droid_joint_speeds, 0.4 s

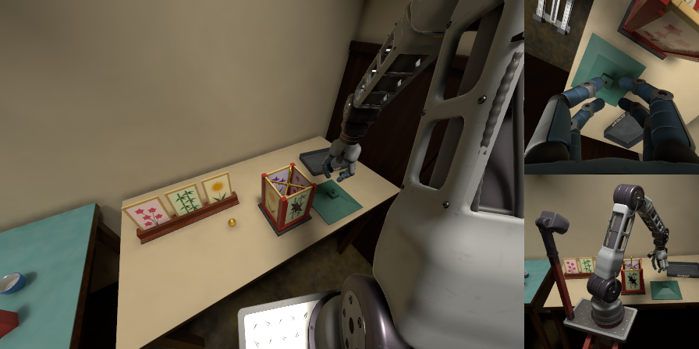R joints 22 25 118 0 37 -70, 717 -176 951, 1 0 -100, 66 75 0, 21, tips 18 -18 146, 18 18 146, -18 18 146, -18 -19 146. Torso joints 427. Base. Head -9 43. Camera 286 176 1402, 72 -12 -69, -16 -99 0

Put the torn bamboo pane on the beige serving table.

[-0.35, -0.51, 0.23, 0.02, 0.29, 1.06, 0.90, 0.000, -0.002, 0.002, 0.000, 0.009, 0.005, 0.000, 0.011, 0.003, 0.000, -0.006, 0.005, 0.000, 0.000, 0.000, 0.000, 0.00, 0.00]
